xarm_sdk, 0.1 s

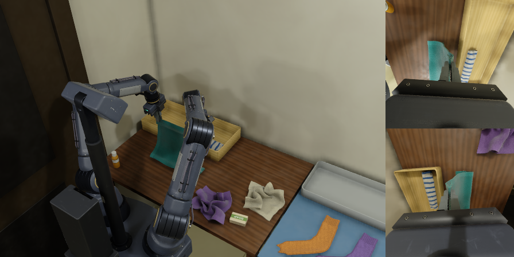R 526 -7 218, 17 0 -99, -99 0 -17, 4. L 525 229 217, 16 0 -99, 99 0 16, 4. Base. Camera -607 -828 1376, 62 47 -63, 57 -82 -5
right.set_servo_cartesian([526.0, -7.2, 218.0, -170.3, 0.0, -90.3])
right.set_gripper_position(33)
left.set_servo_cartesian([525.4, 229.3, 217.1, 170.5, -0.1, 90.0])
left.set_gripper_position(32)
base.move(0.0, 0.0, 0.0)

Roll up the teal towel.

right.set_servo_cartesian([501.6, -6.9, 245.5, -171.9, 0.0, -90.3])
right.set_gripper_position(0)
left.set_servo_cartesian([501.4, 229.0, 244.1, 172.2, 0.0, 90.0])
left.set_gripper_position(0)
